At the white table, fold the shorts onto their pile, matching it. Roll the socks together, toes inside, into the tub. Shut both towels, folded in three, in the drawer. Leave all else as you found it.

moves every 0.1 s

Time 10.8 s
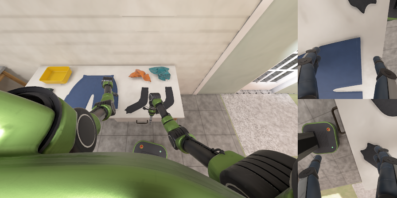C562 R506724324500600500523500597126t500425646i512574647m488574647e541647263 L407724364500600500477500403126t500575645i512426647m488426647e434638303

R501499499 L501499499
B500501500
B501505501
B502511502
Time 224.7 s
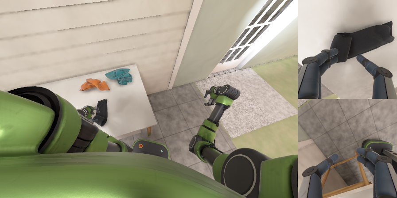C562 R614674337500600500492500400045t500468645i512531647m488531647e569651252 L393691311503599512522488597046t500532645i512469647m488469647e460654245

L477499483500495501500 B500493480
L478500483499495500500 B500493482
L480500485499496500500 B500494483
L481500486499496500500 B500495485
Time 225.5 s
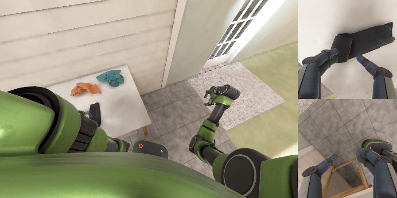C562 R614674337500600500492500400045t500468645i512531647m488531647e570651252 L381691302502599512514488598046t500532645i512469647m488469647e457654249

L493499494 B500498495
L495499496500499500500 B500499497
L497500497
hold
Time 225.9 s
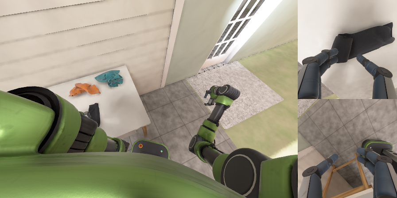C562 R614674337500600500492500400045t500468645i512531647m488531647e570651252 L380690301502599512513488598046t500532645i512469647m488469647e456654250

hold
hold
L501501496500501500500t500498500i500503500m500503500
L501503492500503500500t500497500
L502506487501505500500t500498500
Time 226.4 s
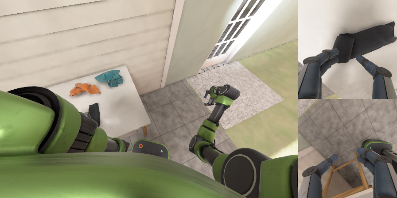C562 R614674337500600500492500400045t500468645i512531647m488531647e570651252 L380691300502599512515488598041t500530645i512471647m488471647e456654250

L503508484501507500500t500496499i500503499m500503499
L504510482501508500500t500499500i500501500m500501500
L504512482501509500500
L503515485501509500500m500499500
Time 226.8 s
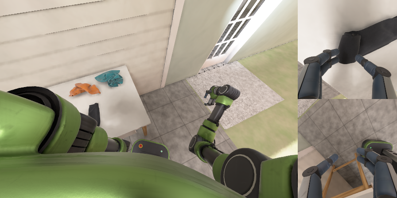C562 R614674338500600500492500400045t500468645i512531647m488531647e570651252 L381694295503599513522487597039t500528645i512472646m488473646e458654250

L502517490501509500500t500501500
L501520495
L501520498
L501518500500501500500
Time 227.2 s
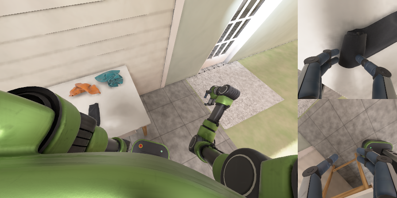C562 R614674338500600500492500400045t500468645i512531647m488531647e570651252 L382701293504599513530486594040t500529645i512472647m488472646e458654251

L501513501
L500508501
hold
hold
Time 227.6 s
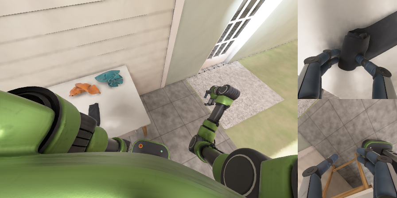C562 R614674338500600500492500400045t500468645i512531647m488531647e570651252 L382704293504599514530486594040t500529646i512472647m488472646e458654251

hold
hold
Lt500500501
hold
L501500500
Lt500501500
hold
L500501499
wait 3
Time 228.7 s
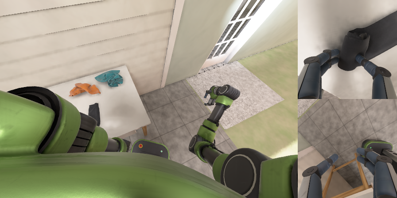C562 R614674338500600500492500400045t500468645i512531647m488531647e570651252 L382704293504599514530486594040t500529646i512472647m488472646e458654251

hold
L500501499
hold
L500502500
hold
L500501500
hold
hold
L500501499
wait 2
L500501500t500495500i500505500m500504500
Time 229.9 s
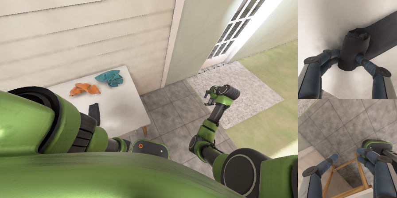C562 R614674338500600500492500400045t500468645i512531647m488531647e570651252 L382705293504599514530486594040t500529645i512472647m488472646e458654251

L500501501
L501501502t500495500i500505500m500504500
L501501502t500495500i500505500m500504500
L501501502t500495500i500505500m500504500
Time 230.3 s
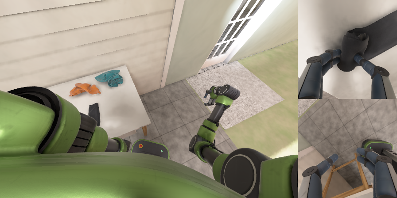C562 R614674338500600500492500400045t500468645i512531647m488531647e570651252 L382705294504599514530486594031t500525645i512478647m488476646e458654250

Lt500495500i500505500m500504500
L501502502t500495500i500505500m500504500
L501502502t500495500i500505500m500504500
L501501502t500494500i500505500m500504500
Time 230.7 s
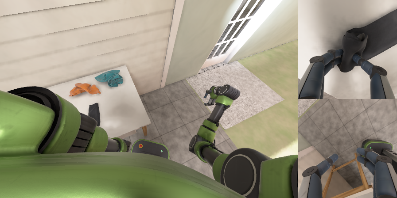C562 R614674338500600500492500400045t500468645i512531647m488531647e570651252 L382705295504599514530486594023t500521646i512482647m488480646e458654250

L501501502t500494500i500506500m500505500
L501502502t500499500i500506500m500505500
L501502502i500506499m500505500
Lt500501499i500507499m500505500
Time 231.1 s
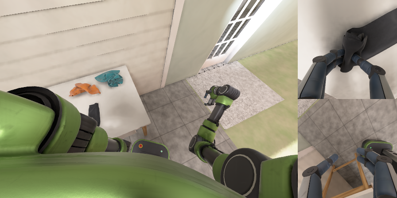C562 R614674338500600500492500400045t500468645i512531647m488531647e570651252 L383704296504599514530486594017t500519646i512486647m488484647e458654250

L500501501i500507499m500505500
Lm500506500
Li500506500m500506500
L500502500t500499500i500506499m500506499
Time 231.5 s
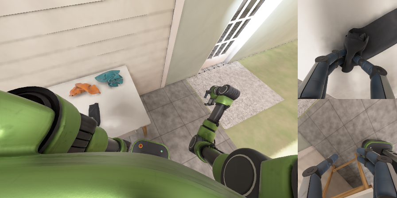C562 R614674338500600500492500400045t500468645i512531647m488531647e570651252 L383704296504599514530486594015t500521645i512491647m488488647e458654250

Lt500499500i500507499m500507499
Li500508499m500507499
Lt500499500
Lm500507499
Li500503498m500507499
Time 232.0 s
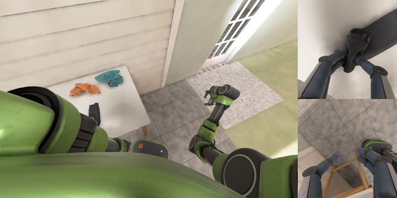C562 R614674338500600500492500400045t500468645i512531647m488531647e570651252 L383704296504599514530486594012t500523646i512495648m488493648e458654250

Lt500496499i500505498m500504499
Lt500491497i500508496m500506496
L500501500499500500500t500487496i500512495m500509495
L500499500497499500500t500487496
L500496501495498501500m500509496
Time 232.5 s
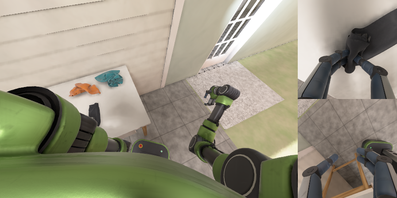C562 R614674338500600500492500400045t500468645i512531647m488531647e570651252 L383704296504599513530487594009t500522645i512497647m488495647e458654250

L499491503491496502500
L499488504488494503500t500488496
L498486506485493503500
L498487506484492504500
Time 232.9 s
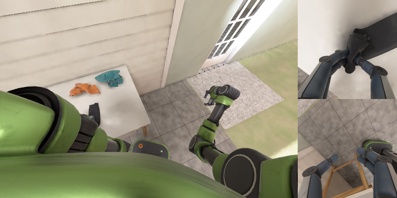C562 R614674338500600500492500400045t500468645i512531647m488531647e570651252 L383701297501600501525499597008t500521645i512497647m488495647e458654249

L498488507483491503500
L498490507483491503500
L498492507483491502500
L499494507483491502500
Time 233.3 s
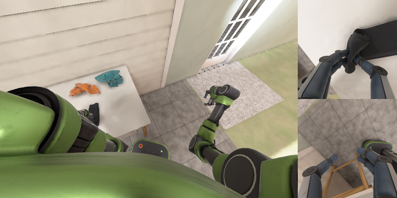C562 R614674337500600500492500400045t500468645i512531647m488531647e570651252 L382698299498598481515519597008t500521645i512497647m488495647e453655250

L498495507483491502500
L498496507483490502500
L497497508484490501500
L497499509485489501500
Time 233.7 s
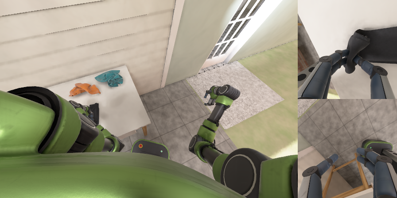C562 R614674337500600500492500400045t500468645i512531647m488531647e570651252 L381696301500592461504539592008t500521645i512497648m488495647e447655254

L497500511485488500500
L496500512486487499500
L496501513486487498500
L495501513487486498500
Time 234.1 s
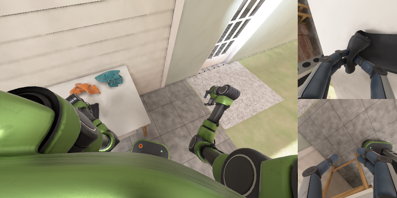C562 R614674337500600500492500400045t500468645i512531647m488531647e570651252 L380696305507584447491554584007t500520645i512497648m488495647e439654261

L495502513487486498500
L495502513487486498500
L495503513487487498500
L495503514488488497500
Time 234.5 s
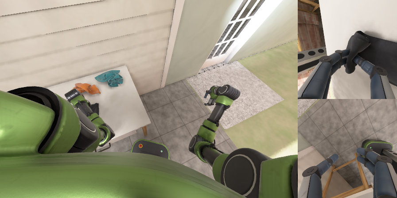C562 R614674337500600500492500400045t500468645i512531647m488531647e570651251 L379697309519575436480567572007t500520645i512497648m488495647e431652270

L495505514489488497500
L495506514490488496500
L496506511492490497500
L497505508493492497500
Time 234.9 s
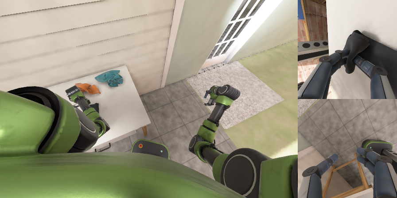C562 R614674337500600500492500400045t500468645i512531647m488531647e570651251 L378699314531565431474576560007t500520645i512497648m488496647e424648279

hold
L499501502
L500500500500499500500
hold
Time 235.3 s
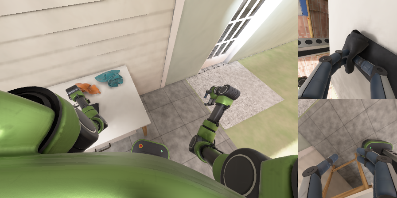C562 R614674337500600500492500400045t500468645i512531647m488531647e570651251 L377700315535562429473579556007t500520645i512497648m488496647e421646281

hold
hold
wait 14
L500498499502500502500t500491497i500510495m500507496
L500496500505500503500t500497499i500499498m500497499
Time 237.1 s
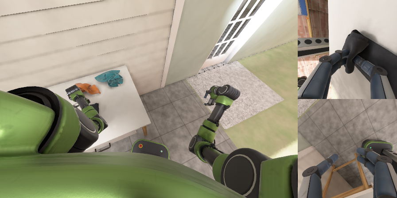C562 R614674337500600500492500400045t500468645i512531647m488531647e570651251 L377700315535562430473578556007t500520645i512497648m488496647e421646281

L500495500507500504500t500506500i500482499m500482500
L501495500508500504500t500511501i500475499m500475500
L500496500511500506500t500512501i500476499m500476500
L500498500514500507500m500487500
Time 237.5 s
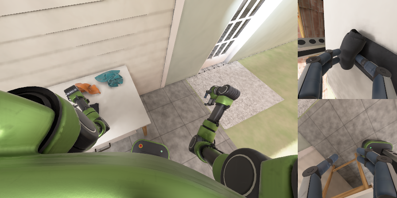C562 R614674337500600500492500400045t500468645i512531647m488531647e570651251 L377699316531572438468569564041t500530645i512473646m488471647e424648278

L500500500516500508500t500503500i500493500
L500501499516500508500
L500501500517500508500
L500501500517500508500
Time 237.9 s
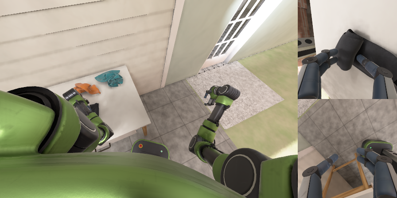C562 R614674337500600500492500400045t500468645i512531647m488531647e570651251 L377699317523585453462553576046t500532645i512469646m488469647e430652270

L500500500517500508500i500501500
L500500500517500508500
L500500500517500509500
L500499500518500509500
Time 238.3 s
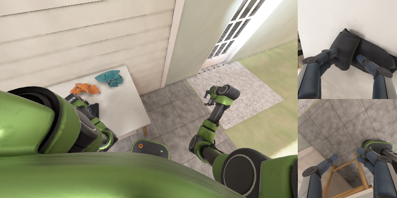C562 R614674337500600500492500400045t500468645i512531647m488531647e570651252 L376700318514594471458533585045t500532645i512470646m488469647e437654262

L500499499518500509500
L500498499519500509500
L500498499519500509500
L500497499518500509500
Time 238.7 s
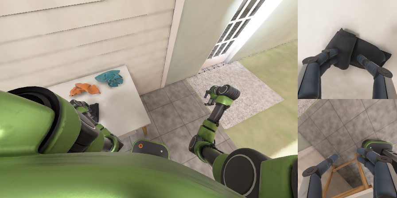C562 R614674337500600500492500400045t500468645i512531647m488531647e570651252 L376699318504600492456509589045t500532645i512470646m488469647e446655254

L500493499514500507500
L500487498510500505500
L500483498506500503500
L501482498505500503500
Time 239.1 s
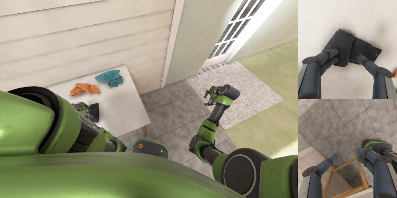C562 R614674337500600500492500400045t500468645i512531647m488531647e570651252 L376695319498600503456496590045t500532645i512470646m488469647e452655250

L502484495504500502500
L504485491505500502500
L505486488505500502500
L506487487504500502500
